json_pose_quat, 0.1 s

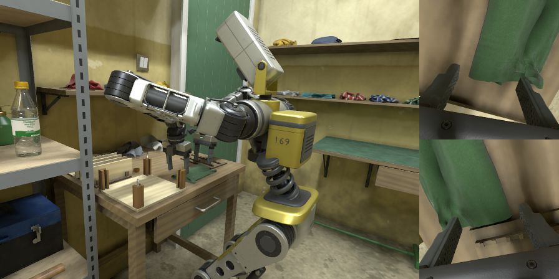R 345 -60 844, 0 14 -99, 99 -10 -2, 74. L 338 110 843, 0 -14 -99, -99 -11 1, 74. Base. Camera -298 791 1182, 57 -79 -22, -80 -59 6
{"right": {"position": [0.345, -0.060, 0.844], "rotation": [0.052, -0.742, -0.667, -0.044], "gripper": 0.074}, "left": {"position": [0.338, 0.110, 0.843], "rotation": [0.049, 0.743, -0.666, 0.047], "gripper": 0.074}, "base": [0.000, 0.000, 0.000]}

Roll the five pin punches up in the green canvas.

{"right": {"position": [0.345, -0.060, 0.829], "rotation": [0.052, -0.739, -0.670, -0.049]}, "left": {"position": [0.338, 0.110, 0.829]}}
